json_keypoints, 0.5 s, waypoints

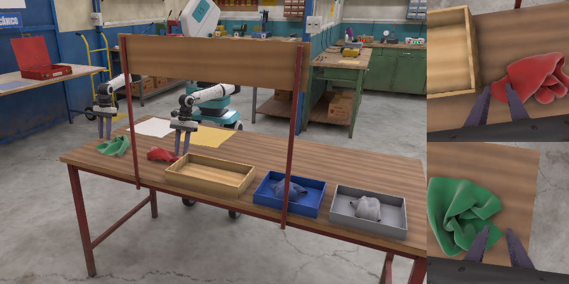R 690 -313 835, 24 3 -97, 1 -100 -3, 40. L 704 179 836, 29 0 -96, 1 -100 0, 34. Base. Camera 1968 961 1523, -83 -40 -39, -43 90 0
{"right": {"points": [661.6, -316.7, 951.5, 689.8, -283.3, 835.8, 690.4, -342.8, 834.1]}, "left": {"points": [669.2, 179.2, 950.9, 704.4, 152.0, 836.2, 704.0, 206.2, 836.0]}, "base": [0.0, 0.0, 0.000]}

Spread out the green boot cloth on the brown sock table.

{"right": {"points": [662.4, -316.5, 931.9, 690.8, -283.3, 816.2, 691.0, -342.8, 814.5]}, "left": {"points": [669.6, 179.2, 932.3, 705.1, 152.0, 817.7, 704.7, 206.2, 817.6]}, "base": [-0.2, 0.0, 0.000]}
